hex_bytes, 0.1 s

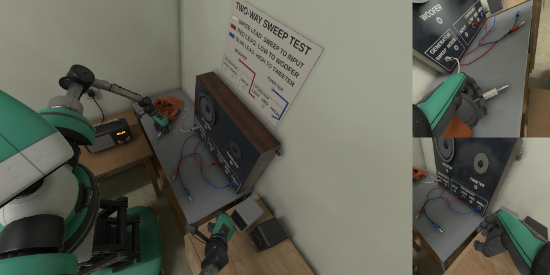R 93 789 194, -21 92 32, 66 -11 74, 19, tips 15 30 124, 21 64 125, 4 64 125, -12 65 122, -28 67 109. L -200 948 746, -3 99 -12, -96 0 29, 0, tips 17 -37 106, 19 -53 107, 7 -43 68, -10 -40 60, -21 -40 55. Base. Camera 948, 7 79 61, 100 -8 0

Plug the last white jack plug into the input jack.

800800800800800800CCE80080080080080080080080080080080080080080080087D7A5803800800800FEE8008008008008008008007FF7EE8017FA7EF800800800800800800
